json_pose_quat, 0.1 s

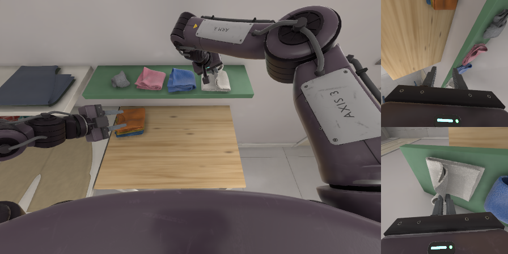R 692 -111 420, 48 -46 -74, 3 85 -52, 7. L 429 266 405, 63 -44 -64, 76 16 63, 40. Base. Head 0 58. Camera 125 3 838, 53 0 -85, 0 -100 0
{"right": {"position": [0.692, -0.111, 0.420], "rotation": [0.242, -0.055, 0.932, -0.264], "gripper": 0.007}, "left": {"position": [0.429, 0.266, 0.405], "rotation": [0.415, 0.642, 0.640, 0.075], "gripper": 0.040}, "base": [0.000, 0.000, 0.000], "head": [-0.001, 1.013]}

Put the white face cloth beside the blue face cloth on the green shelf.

{"right": {"position": [0.692, -0.102, 0.409], "rotation": [0.242, -0.056, 0.931, -0.267], "gripper": 0.008}, "left": {"rotation": [0.416, 0.642, 0.639, 0.076]}}
